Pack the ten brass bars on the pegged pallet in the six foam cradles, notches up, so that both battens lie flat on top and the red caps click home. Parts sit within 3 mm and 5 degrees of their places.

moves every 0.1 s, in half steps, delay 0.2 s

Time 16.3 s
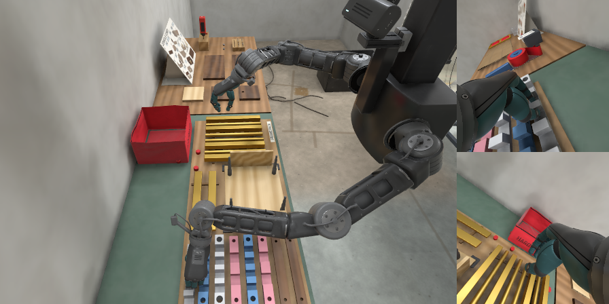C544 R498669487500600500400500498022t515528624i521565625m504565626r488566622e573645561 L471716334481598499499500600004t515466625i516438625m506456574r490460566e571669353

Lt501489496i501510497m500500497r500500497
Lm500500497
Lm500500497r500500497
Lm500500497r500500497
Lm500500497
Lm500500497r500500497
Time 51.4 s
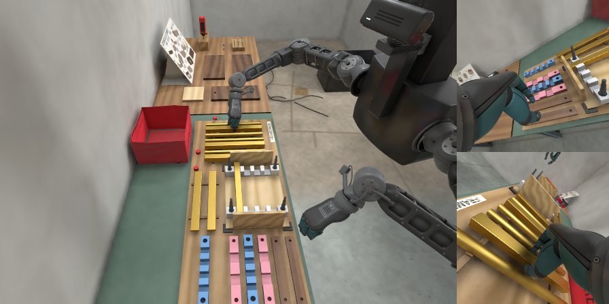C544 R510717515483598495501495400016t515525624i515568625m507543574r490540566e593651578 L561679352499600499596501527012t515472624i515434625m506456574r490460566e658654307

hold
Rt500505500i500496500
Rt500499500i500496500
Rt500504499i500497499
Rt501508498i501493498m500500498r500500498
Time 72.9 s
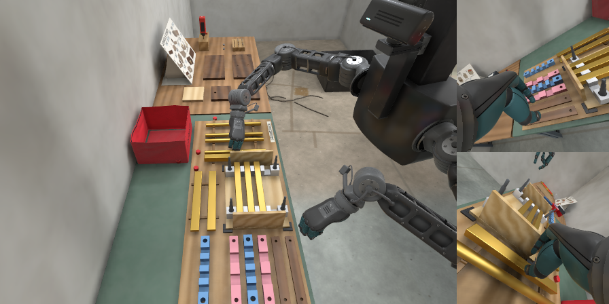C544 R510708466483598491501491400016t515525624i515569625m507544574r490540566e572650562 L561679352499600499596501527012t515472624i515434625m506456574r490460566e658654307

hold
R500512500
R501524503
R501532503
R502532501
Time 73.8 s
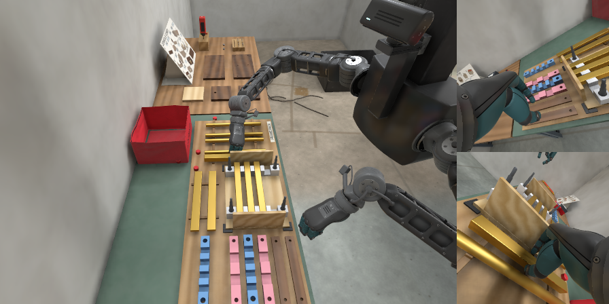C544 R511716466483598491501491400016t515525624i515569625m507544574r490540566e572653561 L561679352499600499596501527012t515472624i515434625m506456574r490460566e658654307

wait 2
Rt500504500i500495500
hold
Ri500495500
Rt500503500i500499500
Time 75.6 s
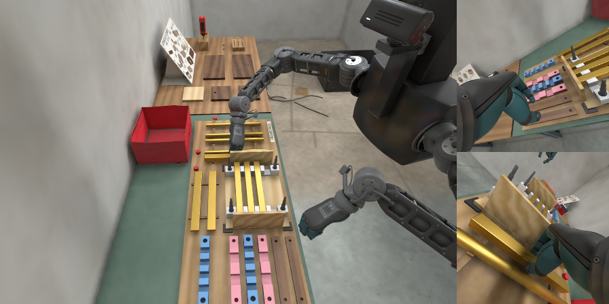C544 R510717466483598491501491400010t515529624i515564626m507544567r490540559e572653561 L561679352499600499596501527012t515472624i515434625m506456574r490460566e658654307

R498436499
R498410499m500501498r500501499
R498404499500504500500e502466507
R500416500500510500500e504466508
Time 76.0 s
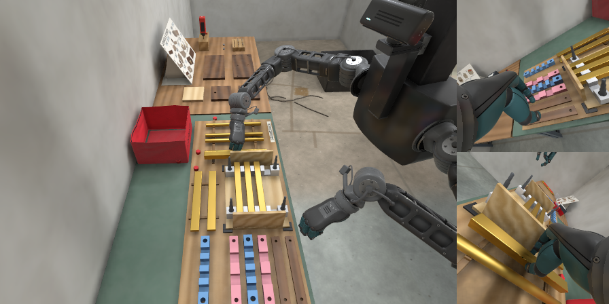C544 R511710466483598491501491400010t515529624i515564626m507544564r490541557e572651562 L561679352499600499596501527012t515472624i515434625m506456574r490460566e658654307

R504430495500522500500r500501499
R509444488500532500500
R516460474500538500500
R522472464500538500500
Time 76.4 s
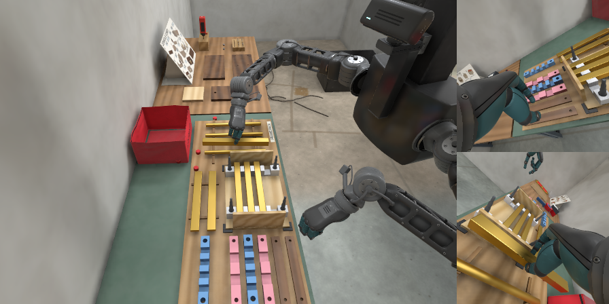C544 R511692466482598493492492401011t515529624i515564626m507545563r490542556e573645564 L561679352499600499596501527012t515472624i515434625m506456574r490460566e658654307

R530484456498538499500
R530492454498538499500
R530498454501538498500
R530496454500538500500
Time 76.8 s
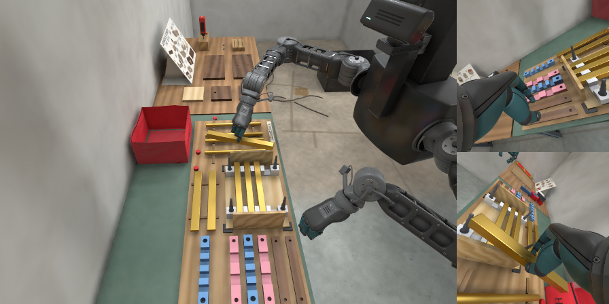C544 R515686459481598499465492407011t515529624i515564626m507545563r490543556e572642563 L561679352499600499596501527012t515472624i515434625m506456574r490460566e658654307

R530496454500538500500
R530496456500538500500e464492452
R530496456500538500500
R530496454500538500500
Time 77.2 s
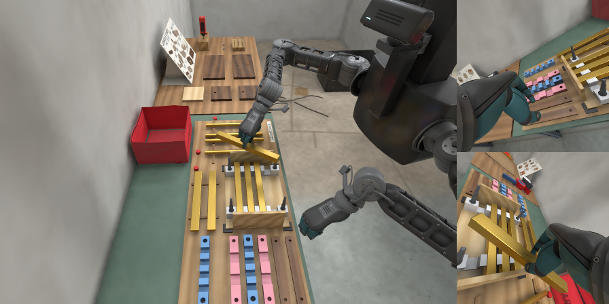C544 R522685449481598504440492420011t515529624i515564626m507545563r490543556e566642555 L561679352499600499596501527012t515472624i515434625m506456574r490460566e658654307

R530498454500538500500
R530498454500538500500
R530498454500538500500
R530496456500538500500
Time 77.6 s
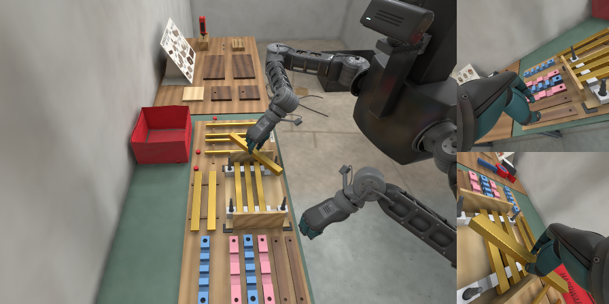C544 R528685440483598510420492441011t515529624i515564626m507545563r490543556e557641541 L561679352499600499596501527012t515472624i515434625m506456574r490460566e658654307

R530496456500538500500e479490407
R530498456500536500500
R530500454502536501500
R530504456502536501500e495490406 Le500498500
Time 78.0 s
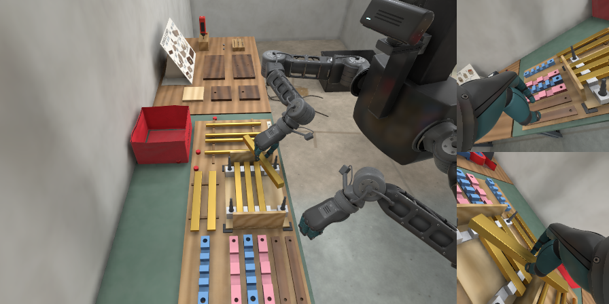C544 R534685430487598514406492466011t515529624i515564626m507545563r490543556e551640523 L561679352499600499596501527012t515472624i515434625m506456574r490460566e658654307

R529514457500534500500e501478417
R522524464500528500500e503480429 Le500498500
R515530478500516500500e505484453
R506526489500506500500e503478480
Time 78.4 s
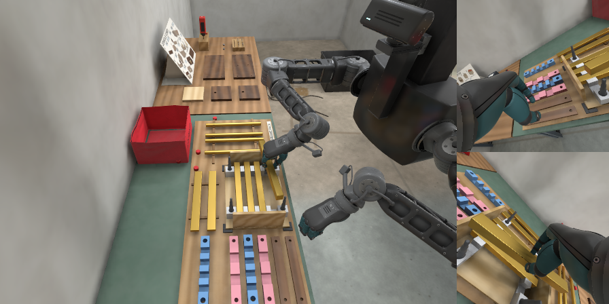C544 R541686421491598518401492492011t515529624i515564626m507545563r490543556e550638503 L561679352499600499596501527012t515472624i515434625m506456574r490460566e658655307

R501518498e501484496
hold
hold
R500498500
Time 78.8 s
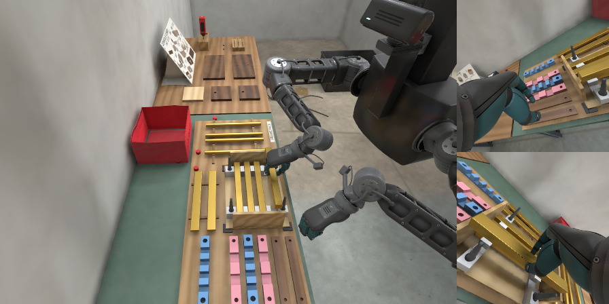C544 R543692417492598519400492500011t515529624i515564626m507545563r490543556e551634496 L561680352499600499596501527012t515472624i515434625m506456574r490460566e658654307

R500500500
R500504500
R498512499e501490496
R498526499t502512497e502484494
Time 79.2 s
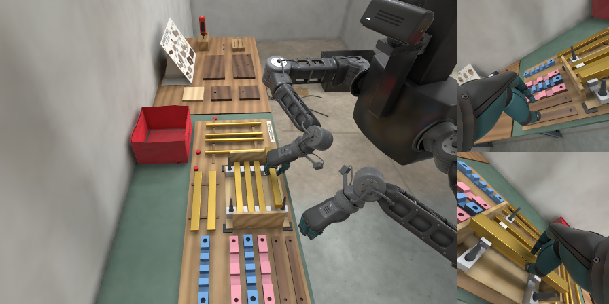C544 R543692418492598518400492499011t515529624i515564626m507545563r490543556e551634497 L561679352499600499596501527012t515472624i515434625m506456574r490460566e658654307

R500538500e502500490
R500546500e500516494
R501548498502500501500e500524487
R500536500e500516494
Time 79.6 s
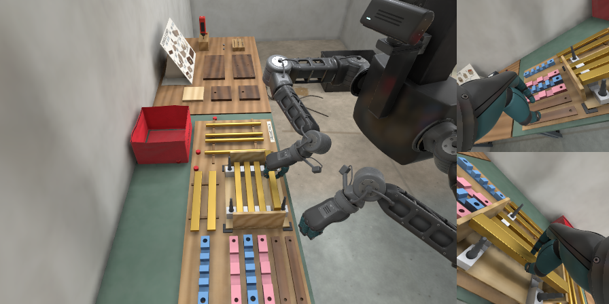C544 R543697418492598519400492499011t516529624i515564626m507545563r490543556e551633496 L561679352499600499596501527012t515472624i515434625m506456574r490460566e658654307

R500516500
R499506502
hold
hold
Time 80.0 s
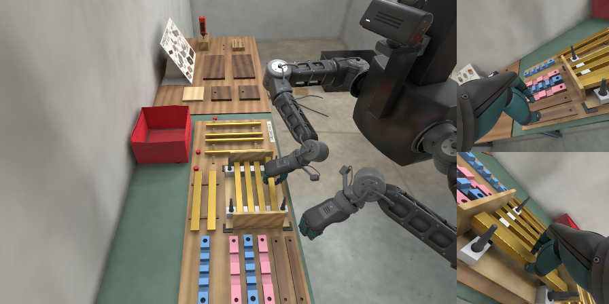C544 R543706418492598519400492499011t516529624i515564626m507545563r490543556e551637494 L561680352499600499596501527012t515472624i515434625m506456574r490460566e658655307

hold
R500498500500496500500
R500498500500494500500
hold
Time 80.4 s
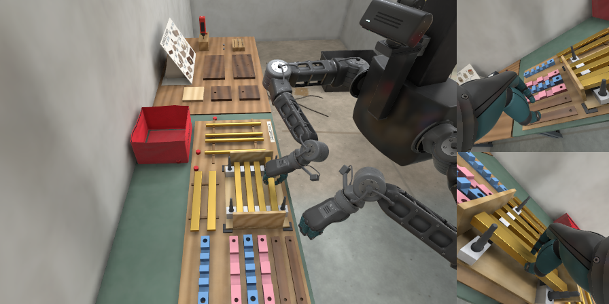C544 R543705418492598519400492499011t516529624i515564626m507545563r490543556e551637494 L561679352499600499596501527012t515472624i515434625m506456574r490460566e658655307

R501498498498498499500
hold
hold
R500512500
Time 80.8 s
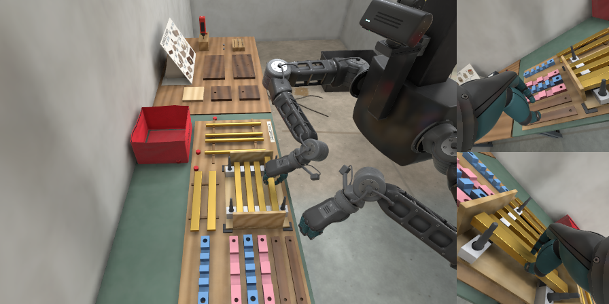C544 R543705417491598519400492496011t516529624i515564626m507545563r490543556e551636495 L561679352499600499596501527012t515472624i515434625m506456574r490460566e658655307

R499522502
R500526500502500501500t499512497
R500524500
R500522500
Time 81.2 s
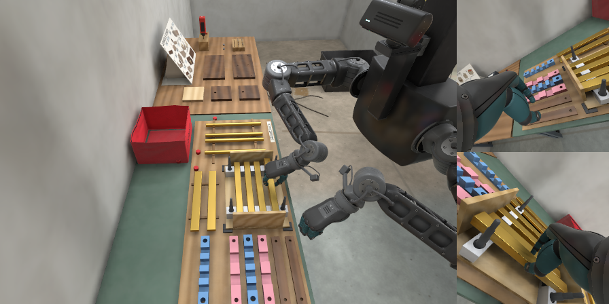C544 R543708418492598518400492496011t516529624i515564626m507545563r490543556e551638495 L561679352499600499596501527012t515472624i515434625m506456574r490460566e658655307

R500518500
hold
R500502500
hold
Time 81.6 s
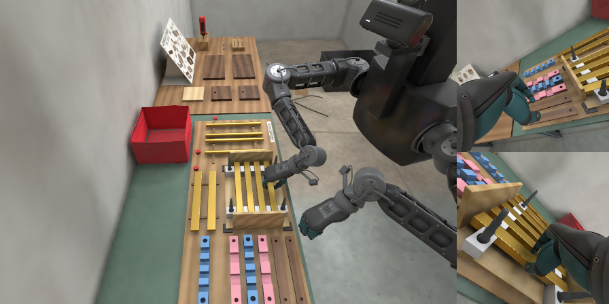C544 R543713418491598519400492496011t516529624i515564626m507545563r490543556e551641494 L561679352499600499596501527012t515472624i515434625m506456574r490460566e658655307

hold
Rt500509498i501491498 L494500481500508500500
R500500500t500503499i500497499 L490498458500516500500
R500498500t500499500i500501500 L485496432500524500500
R500496500t500497500i500503500 L479496415500530500500
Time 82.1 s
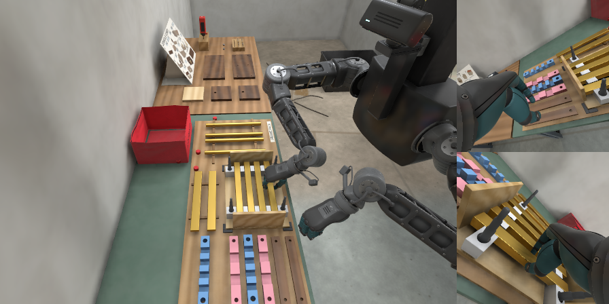C544 R543713418491598519400492496011t515529624i515564626m507545563r490543556e551641494 L561679350499600499597501525012t515472624i515434625m506456574r490460566e659655307

R499486502500498500500t500496500i500504500 L476496405502534501500
R498472506498496499500 L476496405502536501500
R491452524495494496500m500499502r500499502e496466545 L478496406499536502500
R485436546492488493500m500499506r500499505 L477496408499534502500
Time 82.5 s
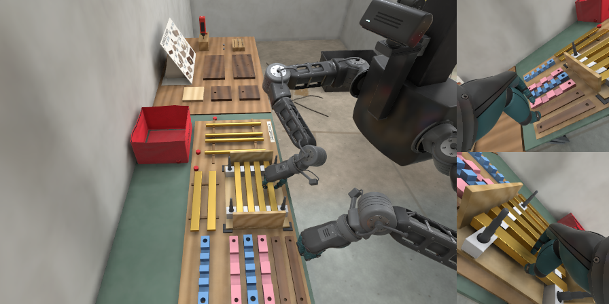C544 R543712418491598519400492496015t515526624i515567626m507545563r490543556e551640494 L556679333499600500600501504012t515472624i515434625m506456574r490460566e665651306

R481428563490484492500r500499505 L475496407500534500500
R479426573488484491500m499500506r500499505 L475500407498536499500
R478428575488484491500m499500502r500499505 L478504411498532499500
R477432577488484491500t500501500m499500502r500499505e533474628 L481508420500528500500
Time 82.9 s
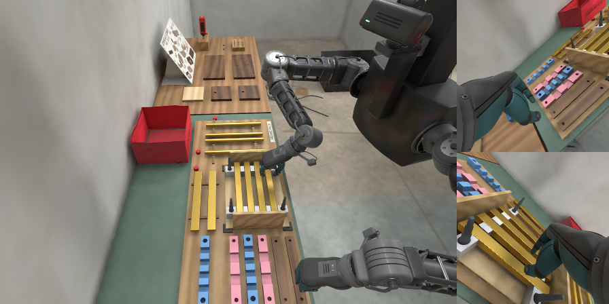C544 R541701424493599514401495489017t515524624i515569626m507544567r490542559e550633511 L552678315499600501598501481012t515472624i515434625m506456574r490460566e661653307

R480440576490486492500m500500502 L487512448499516502500
R481450568492488493500 L495512474497506501500
R489474545496492494500m500500502 L500508489
R494492521m500500502
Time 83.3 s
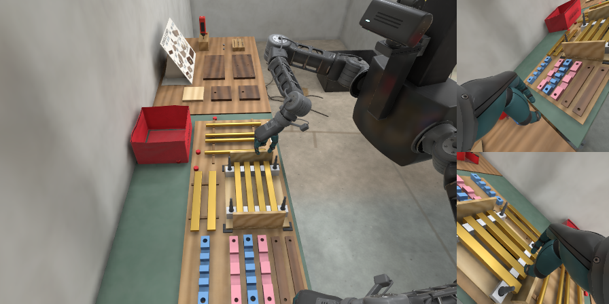C544 R537686440498600504402499478017t515525624i515569626m506544570r490541565e557628538 L547679298499600501591502460012t515472624i515434625m506456574r490460566e650657309

R498502506m500500502
Rm500500502
hold
hold
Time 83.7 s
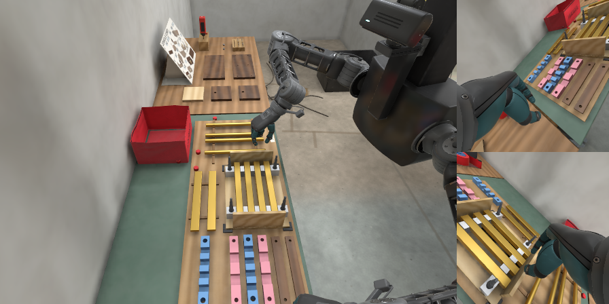C544 R535681448501600501404501473016t515525624i515569626m506543573r490541566e561629546 L546680296499600500591501459012t515472624i515434625m506456574r490460566e649657309

R498500499 B500500499
B501499492
B502499480
B504499465
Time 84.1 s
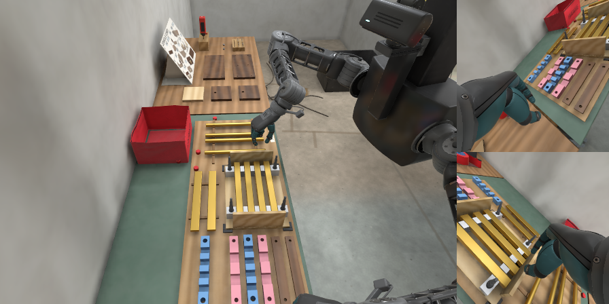C544 R535681449501600501404501473016t515525624i515569626m506543574r490541566e561629546 L546680296499600500591501459012t515472624i515434625m506456574r490460566e649657309

B506499452
B507499442
B508499434
B509499429
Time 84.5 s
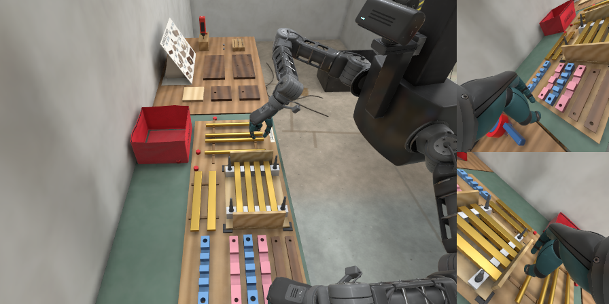C544 R533681460501600501402501483016t515525624i515569626m506543574r490541566e569629555 L530680307499600500587501450012t515472624i515434625m506456574r490460566e634657310

B509499427
B509500428
B508501432
B507500440
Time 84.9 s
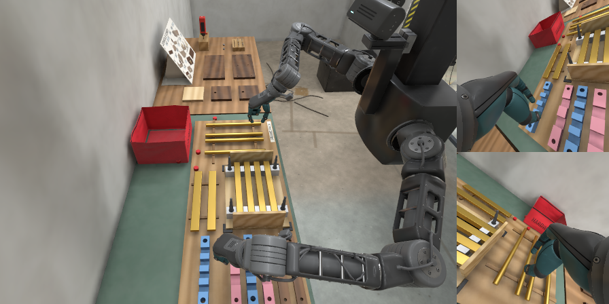C544 R534681486501600501400501504016t515525624i515569626m506543574r490541566e589629571 L500680336499600500574501433012t515472624i515434625m506456574r490460566e602657318

B506500450
B503501462
B501501476
B500500490
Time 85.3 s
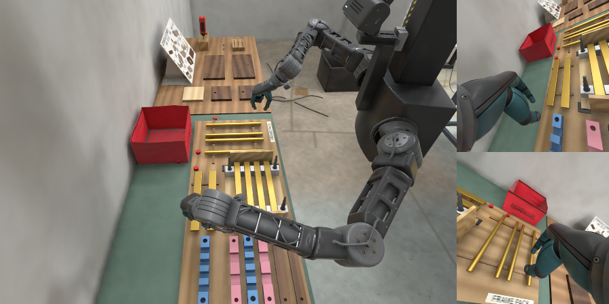C544 R540681507501600501402501522016t515525624i515569626m506543574r490541566e609629581 L478680367499600501561501421012t515472624i515434625m506456574r490460566e575657329

hold
hold
hold
hold
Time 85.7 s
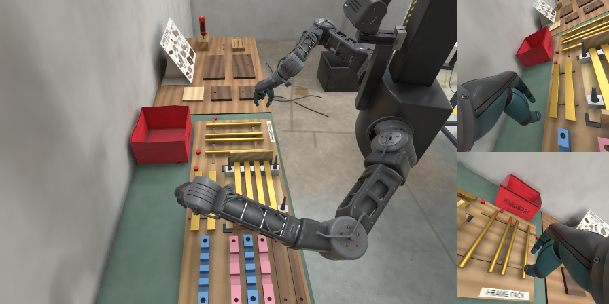C544 R542681511501600500404501526016t515525624i515569626m506543574r490541566e615629582 L474680374499600501557501418012t515472624i515434625m506456574r490460566e570657333

hold
hold
L504512484499508502500
L509528465498518506500
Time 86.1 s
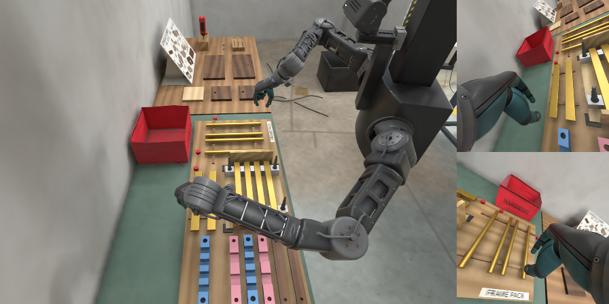C544 R542681511501600501403501526016t515525624i515569626m506543574r490541566e615629582 L474680374499600501557501418012t515472624i515434625m506456574r490460566e570657332

L513540447497528507500
L514548439496534509500
L515550437496534509500
L516552435496534509500
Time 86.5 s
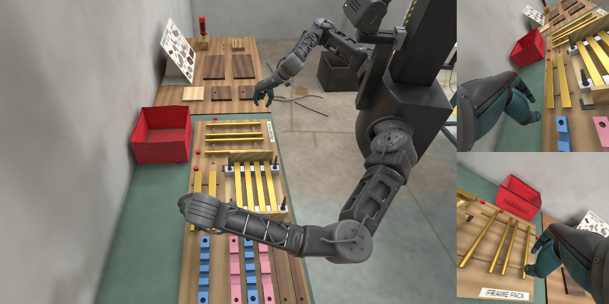C544 R542681511501600500403501526016t515525624i515569626m506543574r490541566e615629582 L476686365494600500544502410012t515472624i515434625m506456574r490460566e572657331

L516552435496536509500
L516554435496536509500
L516554442496534509500
L513554447495530507500
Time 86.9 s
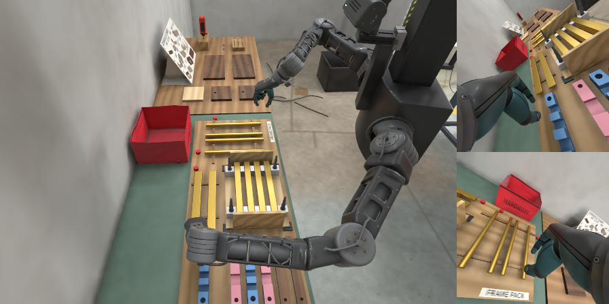C544 R542681511501600500403501526016t515525624i515569626m506543574r490541566e615629582 L479696353488599500522502402012t515472624i515434625m506456574r490460566e574659330

L509540465496518505500
L504524484
hold
hold
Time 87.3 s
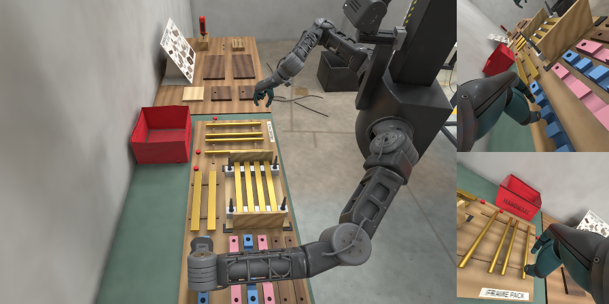C544 R542681511501600501403501526016t515525624i515569626m506543574r490541566e615629582 L481707342482598501501501400012t515472624i515434625m506456574r490460566e573662331

L500500500
hold
L500502500
L499512497
L499524497501500498500
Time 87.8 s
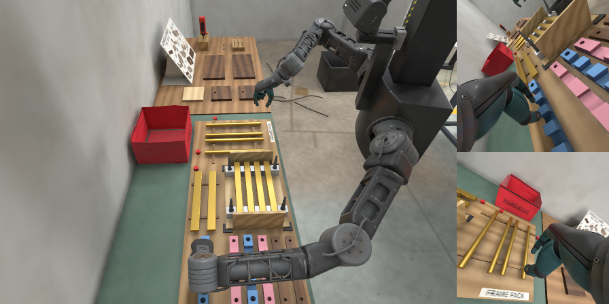C544 R542681511501600501403501526016t515525624i515569626m506543574r490541566e615629582 L481708342482598500501500400012t515472624i515434625m506456574r490460566e573662331

L500532500
L499532502
L500526500
L500520500
